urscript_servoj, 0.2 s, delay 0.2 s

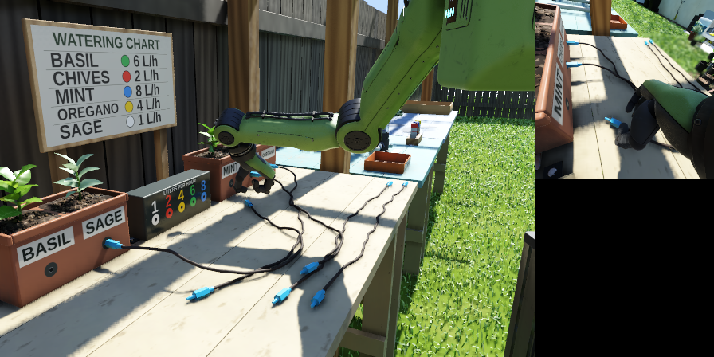R joints 17 34 72 -105 144, 424 -527 38, 27 -22 -94, -87 -48 -13, 13, tips 17 27 106, 17 67 108, 6 43 75, -10 40 66. Torso joints 814. Base. Camera 308 523 370, 7 -96 -26, -100 -7 0
servoj([0.2920, 0.5868, 1.2648, -1.8295, 2.5169])
rq_move(220)
set_thumb([0.017, 0.027, 0.106])
set_index([0.017, 0.067, 0.108])
set_middle([0.006, 0.043, 0.075])
set_ring([-0.010, 0.040, 0.066])
set_torso([0.814])
set_base([0.000, 0.000, 0.0000])

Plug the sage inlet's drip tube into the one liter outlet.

servoj([0.3355, 0.5550, 1.0975, -1.7041, 2.5664])
set_ring([-0.010, 0.040, 0.067])
set_base([0.000, 0.000, 0.0002])
